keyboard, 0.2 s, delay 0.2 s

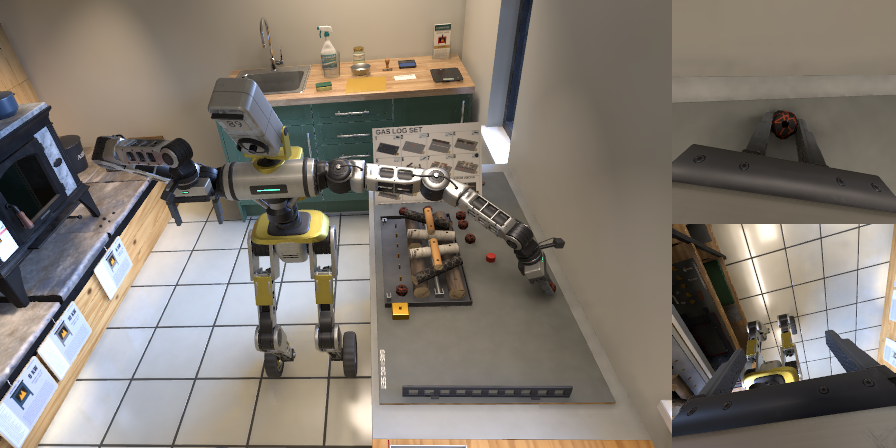R -444 697 1001, 0 100 0, -100 0 5, 110. L 554 1010 964, 51 85 -16, -31 0 -95, 32. Base. Camera 1037, -5 60 80, 100 9 0

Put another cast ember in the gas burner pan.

L> r10 x32
